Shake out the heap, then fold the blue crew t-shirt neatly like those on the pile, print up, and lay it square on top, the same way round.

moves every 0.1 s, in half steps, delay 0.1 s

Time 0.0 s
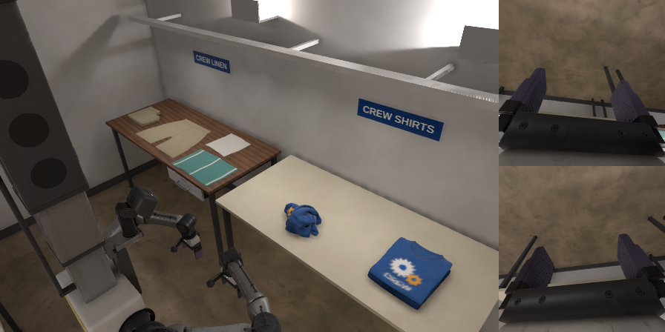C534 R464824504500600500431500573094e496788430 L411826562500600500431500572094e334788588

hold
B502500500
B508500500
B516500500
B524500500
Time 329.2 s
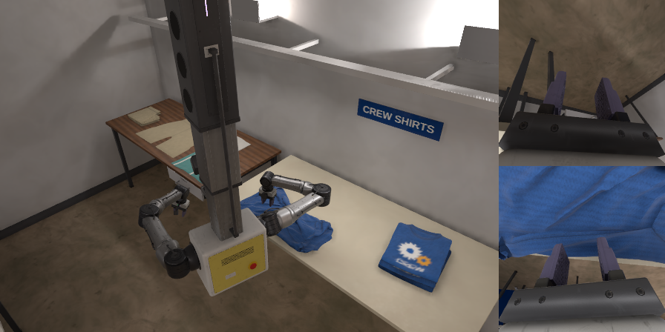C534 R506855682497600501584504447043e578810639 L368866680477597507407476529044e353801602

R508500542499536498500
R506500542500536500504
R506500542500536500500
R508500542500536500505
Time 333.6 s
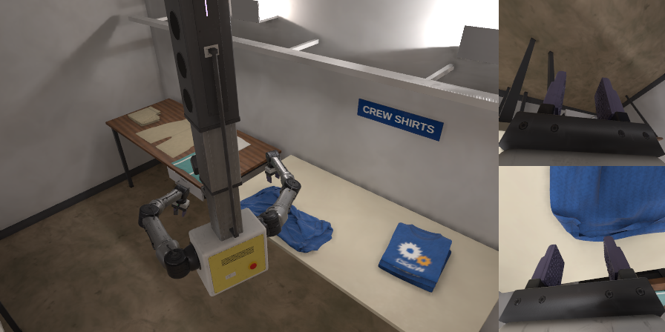C534 R517857744500600500421500439059e538819666 L368866680477597507407476529044e353801602

R508562504500520500487
R508554504500518500500
R503542503500512500500
R501536502
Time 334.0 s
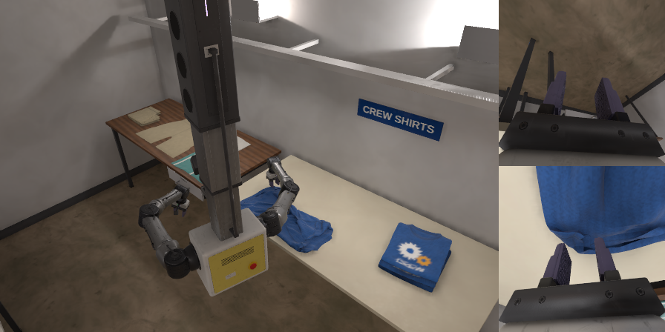C534 R519870745500600500413500450037e536823666 L368867680477597507407476529044e353801602

R500532500
R500526500
R500518500
R500510500
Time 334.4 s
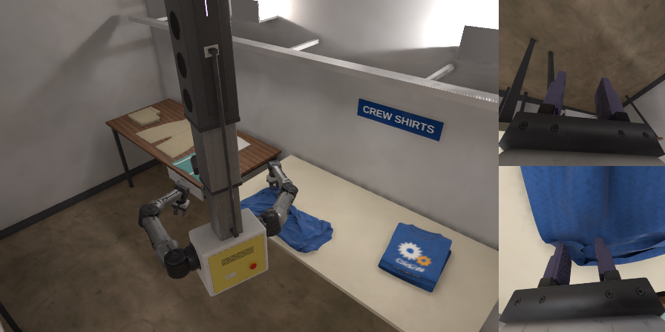C534 R519876745500600500412500452037e534826665 L368866680477597507407476529044e353801602

R503504501500500500490
R505502502500500500490
R506500504500500500490
R506500504
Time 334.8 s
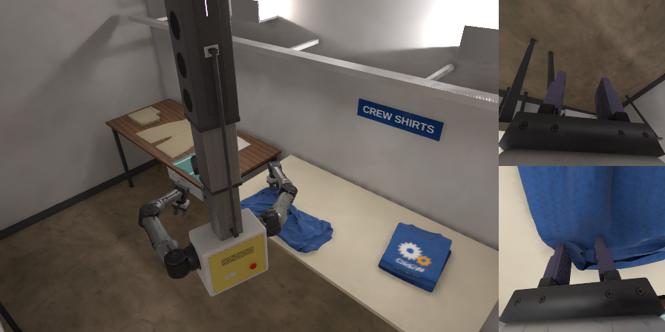C534 R519878746500600500412500452037e534826666 L368866680477597507407476529044e353801602

R508500504
R510500505500500500490
R510498505500500500490
R508498504500500500490
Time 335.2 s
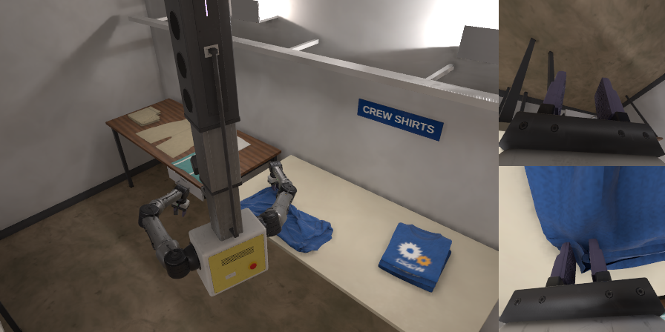C534 R521878747500600500412500452020e533826666 L368867680477597507407476529044e353801602

R505500502500500500492
R503500501500500500495
hold
hold
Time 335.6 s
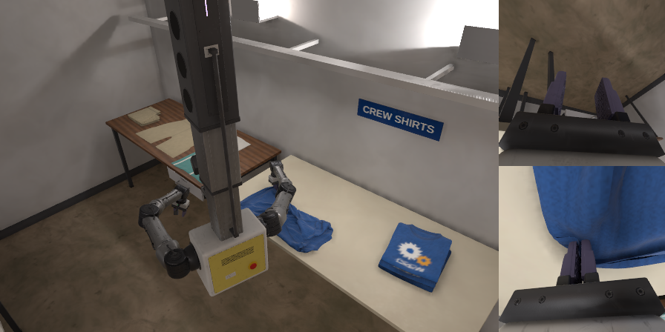C534 R522878747500600500412500452004e532825666 L368866680477597507407476529044e353801602

hold
hold
R500502500500500500490
R500500500500502500500
R496494501500504500500
